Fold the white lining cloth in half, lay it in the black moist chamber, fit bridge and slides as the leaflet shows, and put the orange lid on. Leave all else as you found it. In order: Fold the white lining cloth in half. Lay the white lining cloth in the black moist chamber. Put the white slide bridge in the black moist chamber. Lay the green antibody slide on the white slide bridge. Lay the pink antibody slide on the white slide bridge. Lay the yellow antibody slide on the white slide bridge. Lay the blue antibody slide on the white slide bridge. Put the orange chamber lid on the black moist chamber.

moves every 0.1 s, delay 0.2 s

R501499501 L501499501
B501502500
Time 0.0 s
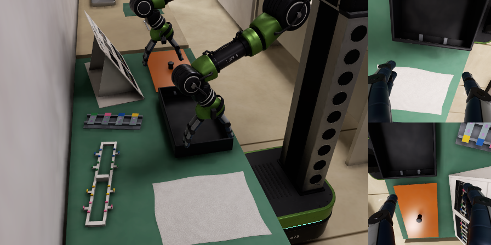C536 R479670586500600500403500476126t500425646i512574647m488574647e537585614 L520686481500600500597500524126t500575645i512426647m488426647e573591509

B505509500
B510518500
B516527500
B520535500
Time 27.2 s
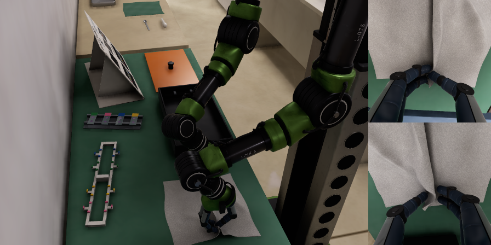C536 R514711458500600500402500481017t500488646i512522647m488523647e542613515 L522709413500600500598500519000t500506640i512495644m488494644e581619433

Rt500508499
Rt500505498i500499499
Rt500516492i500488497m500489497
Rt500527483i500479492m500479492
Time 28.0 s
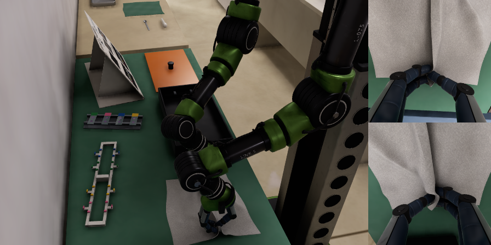C536 R514711458500600500402500480000t500502641i512514644m488515645e541613514 L522709413500600500598500519000t500506640i512495644m488494644e581619433

hold
hold
R501500501
R502499501
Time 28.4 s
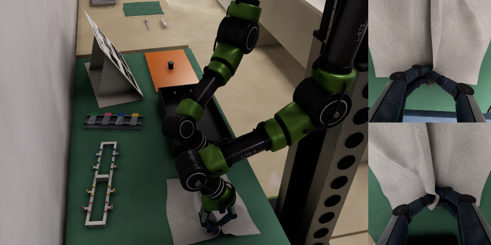C536 R514711458500600500402500480000t500502641i512514644m488515645e541613515 L522709413500600500598500519000t500506640i512495644m488494644e581619433

R502498502
R501497502
R501496501
R500495501
R501495501
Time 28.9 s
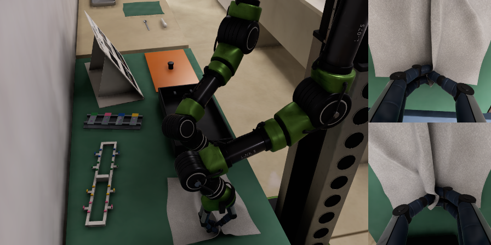C536 R514711458500600500402500480000t500502641i512514644m488514645e542613515 L522709413500600500598500519000t500506640i512495644m488494644e581619433

hold
hold
hold
hold
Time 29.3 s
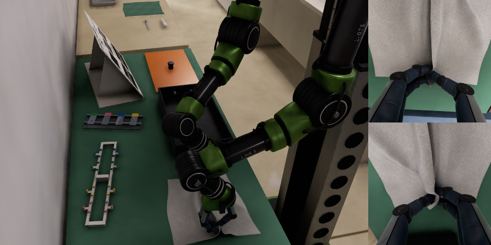C536 R514710458500600500402500480000t500502641i512514644m488514645e542613516 L522709413500600500598500519000t500506640i512495644m488494644e581619433

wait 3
R501495500499501503500 L501496501499500504500
R501489500499501506500 L501490501499501507500
R502479500498501510500 L502480502498501510500
R503468500497501513500 L502469502498500513500
R503457500497500516500 L503457502497500516500
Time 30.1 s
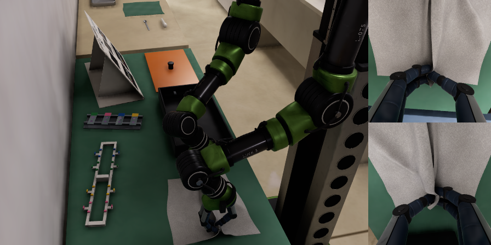C536 R514708458498600500402498481000t500502641i512514644m488514645e544614518 L522708413497600500598503519000t500506640i512495644m488494644e583619433

R503448501497500518500 L503449502497500518500
R502443501497500518500 L502443502496500518500
R502442502497500518500 L502442503497500518500
R500442506497500517500 L499442507497500518500
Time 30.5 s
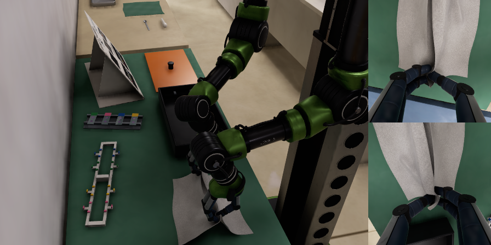C536 R514696457481598496404481482000t500502641i512514644m488514645e552618527 L522696413481598497596520518000t500506640i512495644m488494644e597619437

R497444512497500517500 L496444513497500518500
R490448525497500517500 L490448525497500517500
R484454538497500515500 L484454538497500515500
R478463550498500512500 L479462550498500512500
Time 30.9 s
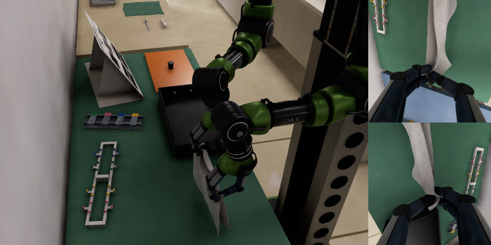C536 R514679458465593493408464483000t500503641i512514644m488514645e559619536 L522679414464593494591537517000t500506640i512495644m488494644e610616441

R474471558499500509500 L475471558499500508500
R472481562 L472480563500500505500
R470488564500500504500 L470488565500500503500
R469494565 L470494566500500502500
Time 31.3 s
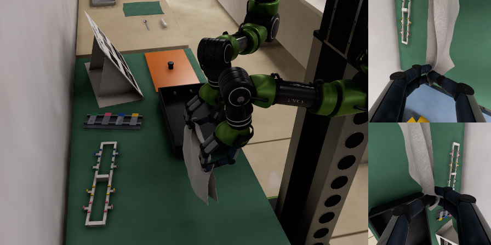C536 R507664473450586490416449484000t500503641i512514644m488514645e566619548 L515664429449585490584552516000t500506640i512495644m488494644e615615436

R469497566500500502500 L470497566
R470499566500500502500 L470499566501500502500
R470500566500500503500 L470500566501500502500
R470500566 L470500567500500503500
